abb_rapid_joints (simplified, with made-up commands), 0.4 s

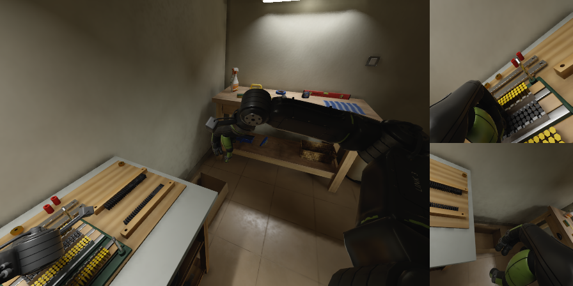R joints 108 69 -91 119 75 -77 51, 467 -285 262, -1 0 -100, 100 0 -1, 30, tips 15 24 124, 24 69 125, 6 69 125, -10 40 66, -21 39 59. L joints 88 42 -112 107 31 -85 114, 546 254 66, 20 14 -97, -79 -57 -24, 0, tips 21 -44 80, 17 -47 124, 6 -44 74, -10 -40 66, -22 -39 60. Torso joints 450. Base. Camera 101 -45 590, 73 -42 -54, -50 -87 0
T_ROB_R: MoveAbsJ [108.0,69.3,-90.8,118.8,75.1,-77.3,51.2], v10, fine, tool0;
T_ROB_R: g_MoveTo 29.9;
T_ROB_R: Set_thumb [15.0,24.1,124.2];
T_ROB_R: Set_index [23.8,68.9,125.0];
T_ROB_R: Set_middle [6.4,69.2,125.4];
T_ROB_R: Set_ring [-9.6,40.2,66.3];
T_ROB_R: Set_little [-21.3,38.8,59.2];
T_ROB_L: MoveAbsJ [87.8,42.4,-111.8,106.6,31.5,-85.2,114.2], v10, fine, tool0;
T_ROB_L: g_MoveTo 0.0;
T_ROB_L: Set_thumb [21.4,-44.1,80.4];
T_ROB_L: Set_index [17.3,-47.4,124.3];
T_ROB_L: Set_middle [6.1,-43.9,74.1];
T_ROB_L: Set_ring [-10.2,-40.2,66.0];
T_ROB_L: Set_little [-22.2,-38.9,59.5];
Set_torso [450.3];
Set_base [0.0,0.0,0.0];

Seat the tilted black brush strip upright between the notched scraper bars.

T_ROB_R: g_MoveTo 30.1;
T_ROB_R: Set_thumb [15.5,24.6,124.1];
T_ROB_R: Set_index [23.7,69.0,125.0];
T_ROB_R: Set_middle [6.4,69.3,125.3];
T_ROB_R: Set_ring [-9.7,40.2,66.5];
T_ROB_R: Set_little [-21.1,38.7,59.2];
T_ROB_L: MoveAbsJ [90.0,43.5,-110.1,108.3,33.5,-86.8,112.1], v80, fine, tool0;
T_ROB_L: Set_thumb [22.0,-43.6,81.2];
T_ROB_L: Set_index [17.1,-47.3,124.3];
T_ROB_L: Set_middle [6.1,-43.9,74.0];
T_ROB_L: Set_ring [-10.2,-40.2,65.9];
T_ROB_L: Set_little [-22.4,-39.1,60.2];
